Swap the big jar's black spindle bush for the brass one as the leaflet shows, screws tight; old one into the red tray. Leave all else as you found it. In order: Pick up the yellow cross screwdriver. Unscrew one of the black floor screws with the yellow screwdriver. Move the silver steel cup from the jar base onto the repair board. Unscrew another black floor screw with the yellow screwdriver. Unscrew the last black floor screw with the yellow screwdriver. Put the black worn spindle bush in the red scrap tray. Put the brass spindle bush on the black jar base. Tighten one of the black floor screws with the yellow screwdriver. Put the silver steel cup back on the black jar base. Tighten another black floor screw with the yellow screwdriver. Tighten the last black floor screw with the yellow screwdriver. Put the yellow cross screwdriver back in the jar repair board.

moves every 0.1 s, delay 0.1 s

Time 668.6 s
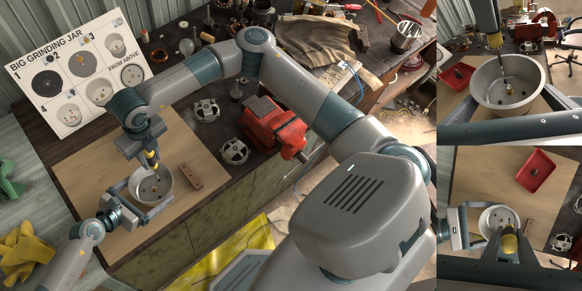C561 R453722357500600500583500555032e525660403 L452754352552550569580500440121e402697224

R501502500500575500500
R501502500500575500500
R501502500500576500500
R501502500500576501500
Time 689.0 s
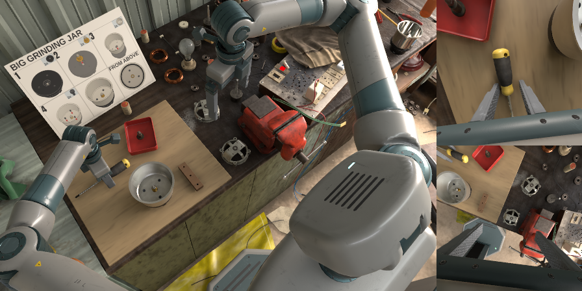C561 R508693390500600500561500579128e584645424 L408766362500600500560500420048e405675280

hold
hold
hold
hold
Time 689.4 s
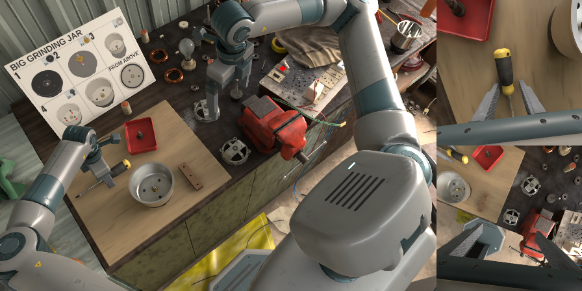C561 R508693390500600500561500579128e584645424 L408766362500600500560500420048e405675280

L501490499
L501479499
L500461499
L500447497
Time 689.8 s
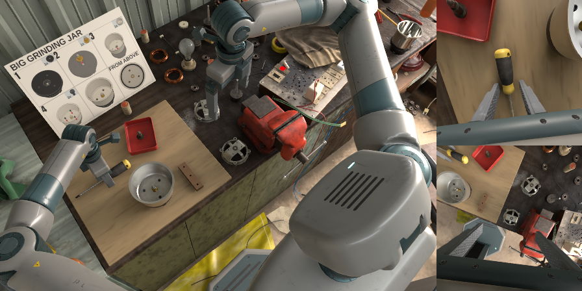C561 R508693390500600500561500579128e584645424 L408762362499600500560500420048e404672279

L501436491e492464490
L500431483500500499532e490461484
L500432471
L499435462
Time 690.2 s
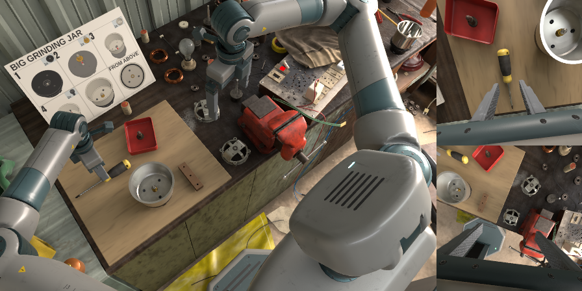C561 R508693390500600500561500579128e584645424 L408742359499600500560501420076e400659273

L499439457
L499444457
L500454464499500500500
L500467474
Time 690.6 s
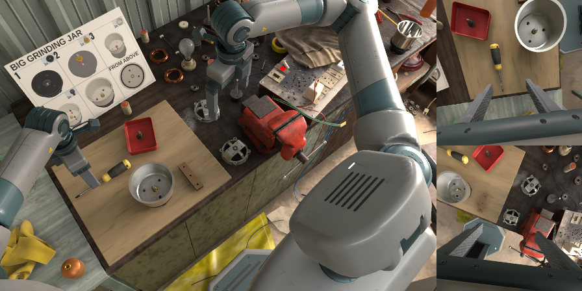C561 R508693390500600500561500579128e584645424 L408722346500600501560501420080e397649259

L500481485
L500491492
hold
hold
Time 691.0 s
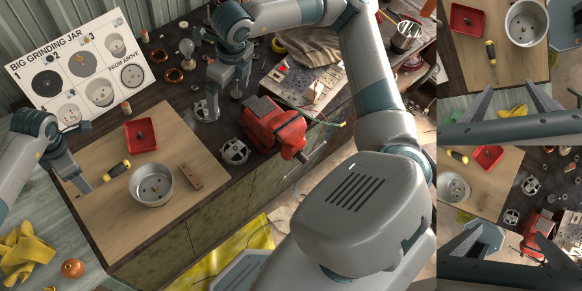C561 R508693390500600500561500579128e584645424 L407716341500600500560500420080e396647256

hold
hold
hold
hold
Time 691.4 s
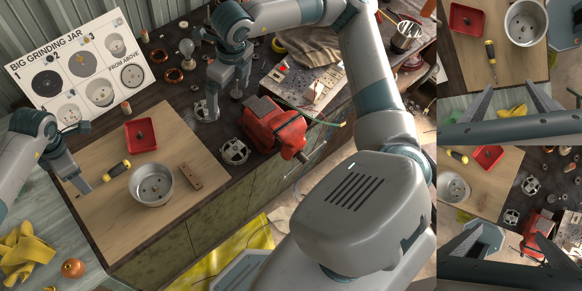C561 R508693390500600500561500579128e584645424 L407716341500600500560500420080e396647256

hold
hold
hold
hold
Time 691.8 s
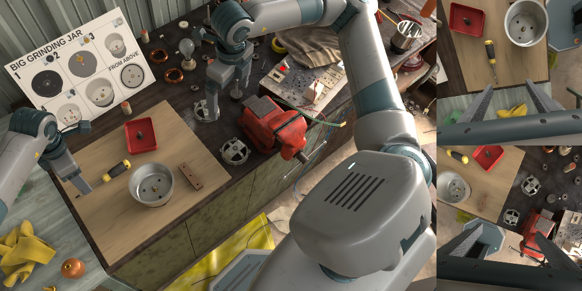C561 R508693390500600500561500579128e584645424 L407716341500600500560500420080e396647256

done
